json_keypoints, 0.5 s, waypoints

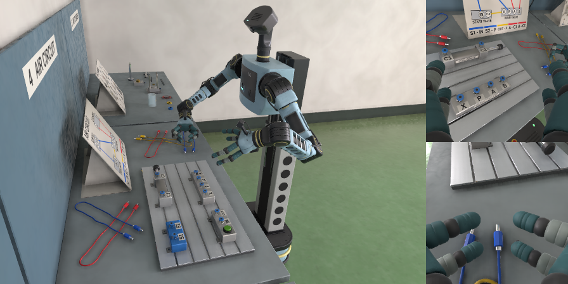R 429 12 876, 16 85 -50, 98 -19 0, 29, tips 19 -23 109, 19 23 109, -19 23 109, -19 -23 109. L 374 433 1058, 68 -59 -44, -52 -81 28, 112, tips 19 66 131, 19 -66 131, -19 -66 131, -19 66 131. Base. Camera 704 1392 1586, -26 -85 -45, -96 27 4
{"right": {"points": [409.2, -89.8, 935.3, 404.7, 17.0, 875.6, 453.1, 7.6, 875.4], "thumb": [18.6, -22.8, 108.8], "index": [18.6, 22.7, 109.3], "middle": [-18.6, 22.7, 109.3], "ring": [-18.6, -22.7, 109.3]}, "left": {"points": [292.6, 503.4, 1110.6, 340.3, 379.6, 1077.1, 408.3, 486.0, 1039.7], "thumb": [18.5, 66.1, 131.0], "index": [18.6, -66.2, 131.0], "middle": [-18.6, -66.2, 131.0], "ring": [-18.6, 66.2, 131.0]}, "base": [0.0, 0.0, 0.000]}

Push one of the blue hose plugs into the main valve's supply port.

{"right": {"points": [414.8, -75.6, 911.9, 415.1, 29.8, 851.6, 451.5, 23.3, 851.8], "thumb": [18.6, -17.2, 107.9], "index": [18.6, 15.6, 107.3], "middle": [-18.6, 15.6, 107.3], "ring": [-18.6, -15.6, 107.3]}, "left": {"points": [292.5, 503.2, 1110.8, 340.3, 379.4, 1077.2, 408.3, 485.8, 1039.8]}}
